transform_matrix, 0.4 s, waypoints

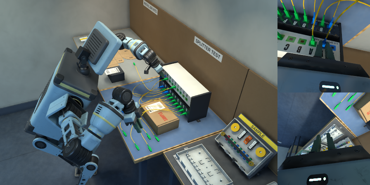R 449 -417 271, 37 -10 -92, 29 96 1, 19. L 653 200 166, 49 16 -86, -33 94 -1, 11. Base. Camera 391 -1278 1149, 5 79 -61, 100 -6 0
right matrix: -0.882 0.292 0.371 0.449 0.273 0.956 -0.102 -0.417 -0.385 0.011 -0.923 0.271; gripper: 0.019
left matrix: -0.808 -0.333 0.486 0.653 -0.290 0.943 0.165 0.200 -0.513 -0.008 -0.858 0.166; gripper: 0.011
base: 0.000 0.000 0.000

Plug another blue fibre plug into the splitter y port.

right matrix: -0.883 0.286 0.373 0.449 0.267 0.958 -0.103 -0.417 -0.387 0.009 -0.922 0.272
left matrix: -0.808 -0.333 0.486 0.653 -0.290 0.943 0.164 0.201 -0.513 -0.009 -0.858 0.166; gripper: 0.026
